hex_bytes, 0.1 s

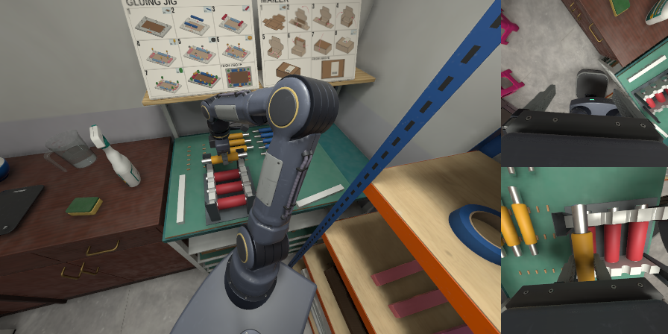R -104 491 475, 1 100 1, 22 1 -98, 33. L -490 246 56, 0 100 0, 53 0 85, 110. Base. Head -58 49. Camera 638, 0 75 66, 100 0 0

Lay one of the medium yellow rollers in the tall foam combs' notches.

7F9802848800800800CD0800800800800800800000800800800800800
